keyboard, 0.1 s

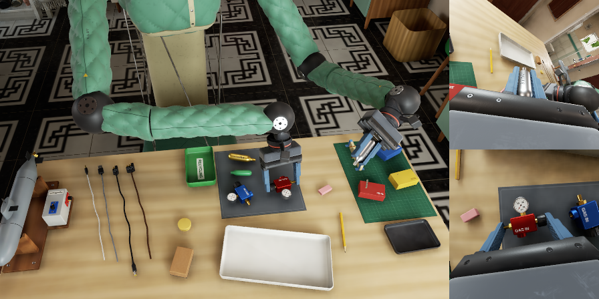R 155 893 636, 10 92 -39, -96 -1 -28, 82. L 345 757 623, -65 30 -70, -71 -58 40, 21. Camera 920, -1 76 65, 100 2 0

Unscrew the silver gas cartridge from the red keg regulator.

R> d1 f4 x10 L> x21
